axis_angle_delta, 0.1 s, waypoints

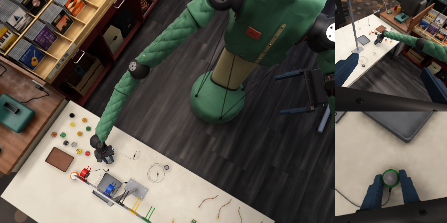R 988 -506 761, 39 38 -84, 70 -72 0, 29. L 499 101 1573, 38 -75 -53, -89 -46 1, 110. Camera 889 -132 2290, -23 -11 -97, -43 90 0

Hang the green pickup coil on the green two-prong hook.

right position: -0.1 -0.2 1.7; rotation: -0.18 -0.27 0.95 0.8; gripper: 2.1
left position: 0.0 0.0 0.0; rotation: -0.64 -0.76 -0.08 0.1
